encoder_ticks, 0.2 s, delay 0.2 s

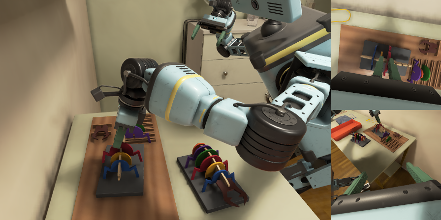R joints 90 57 -7 138 -72 85 0, 380 -186 268, 32 73 -60, 94 -31 13, 110. L joints 134 66 -88 98 81 -85 -134, 586 422 122, 33 7 -94, 24 -97 1, 15. Torso joints 267. Base. Camera 369 927 519, 15 -86 -49, -98 -17 1
3068,2692,1964,3619,1233,3018,2051,110,3572,2800,1043,3163,2971,1084,521,15,267,0,0,2048

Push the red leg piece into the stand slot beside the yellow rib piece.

3073,2689,1957,3615,1229,3019,2051,110,3533,2795,1030,3152,2967,1109,520,15,266,0,0,2048
